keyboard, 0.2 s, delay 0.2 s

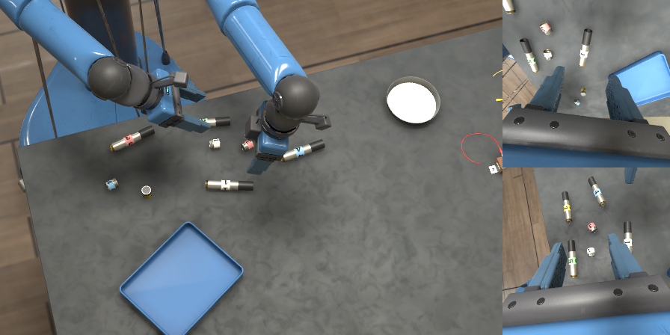R -45 1388 784, 70 71 12, 16 0 -99, 60. L 66 1380 691, -26 97 1, -3 0 -100, 60. Base. Camera 1553, 4 90 43, 100 -4 0

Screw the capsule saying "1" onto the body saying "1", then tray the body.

R> d1 f18 w1 L> a1 f18
